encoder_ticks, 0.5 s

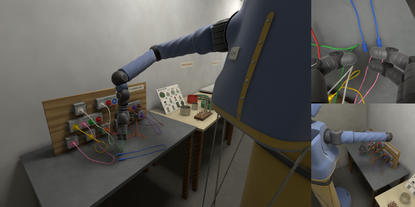R joints 76 65 -100 118 -67 -17 54, 589 -383 121, 6 5 -100, 8 100 6, 22, tips 0 -23 158, 15 22 160, -15 21 160. Torso joints 883. Base. Camera 501 462 610, -12 -94 -31, -99 13 0
2909,2789,906,3392,1284,1853,2664,22,0,-23,158,15,22,160,-15,21,160,883,0,0,2048

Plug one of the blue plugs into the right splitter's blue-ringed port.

2847,2757,872,3318,1391,1844,2523,22,0,-23,159,15,22,160,-15,21,160,884,0,0,2048
